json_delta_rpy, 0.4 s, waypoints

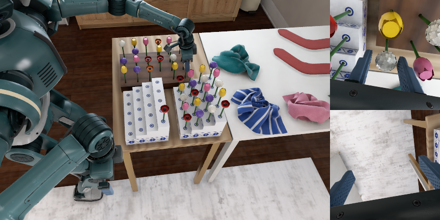R 314 -363 319, 0 0 -100, 0 100 0, 110. L 640 180 136, 14 -2 -99, 8 100 -1, 44. Base. Camera 418 -599 945, 9 55 -83, 99 -11 3

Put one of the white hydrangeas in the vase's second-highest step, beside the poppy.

{"right": {"position": {"x": 0.1, "y": 0.1, "z": 0.0}}, "left": {"position": {"x": -0.2, "y": 0.5, "z": 0.2}, "grip": 0.22}, "base": {"forward": 0.0, "left": 0.2, "turn_left": 0.0}}
